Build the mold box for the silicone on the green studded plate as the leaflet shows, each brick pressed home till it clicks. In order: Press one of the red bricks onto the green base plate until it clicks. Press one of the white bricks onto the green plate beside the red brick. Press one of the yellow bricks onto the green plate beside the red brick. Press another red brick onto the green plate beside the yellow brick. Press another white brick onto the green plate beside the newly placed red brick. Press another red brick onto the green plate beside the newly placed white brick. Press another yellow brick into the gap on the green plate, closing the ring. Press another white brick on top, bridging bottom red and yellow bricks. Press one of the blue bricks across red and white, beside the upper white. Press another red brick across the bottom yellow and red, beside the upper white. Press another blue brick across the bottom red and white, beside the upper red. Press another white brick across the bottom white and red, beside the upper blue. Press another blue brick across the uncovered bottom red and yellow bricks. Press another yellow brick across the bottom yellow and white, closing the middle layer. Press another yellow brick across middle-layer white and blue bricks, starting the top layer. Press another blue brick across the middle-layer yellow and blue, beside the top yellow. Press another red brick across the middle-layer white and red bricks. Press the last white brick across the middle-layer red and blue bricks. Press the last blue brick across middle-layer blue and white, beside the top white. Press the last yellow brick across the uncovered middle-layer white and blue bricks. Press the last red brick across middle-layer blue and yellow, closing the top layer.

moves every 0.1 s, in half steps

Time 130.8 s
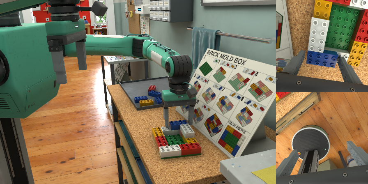C520 R459539396500600500481500402110e411502319 L534603448500600500401500488077e504545537

L497470503
L496456507
L496452516
L494456532500502500500
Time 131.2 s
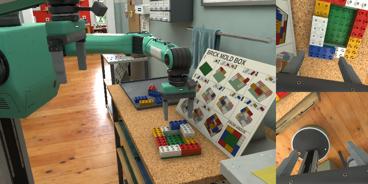C520 R459539396500600500481500402110e411502319 L533597449501600500401500488077e505542539

L491466551500506500500
L490478572500508500500
L488484590500508500500e486492581
L485492601501508502500e479494594
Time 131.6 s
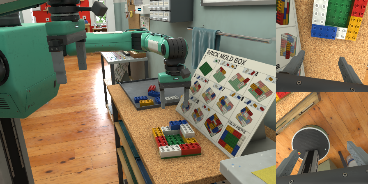C520 R459539396500600500481500402110e411502319 L531590463501600500400501493077e503540553

L484496607501508502500e475496593
Re504502501 L483500609500508502500
L483498609500508500500
L483496609500508500500
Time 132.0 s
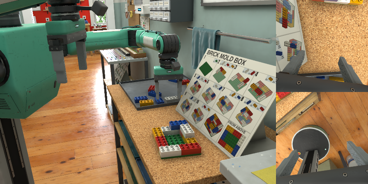C520 R459538396500600500481500402110e411502319 L528589486501600500400501499077e496538574

L481502611502508500500
L483498609500508500500
L483498609500508502500
L483498609500508502500
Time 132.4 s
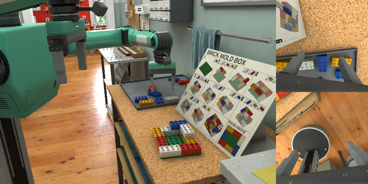C520 R459539396500600500481500402110e411503319 L525590509500600499400501505077e484539593

L483498609502508500500
L484500607502508500500
L484504607500508500500
L483510609500508500500
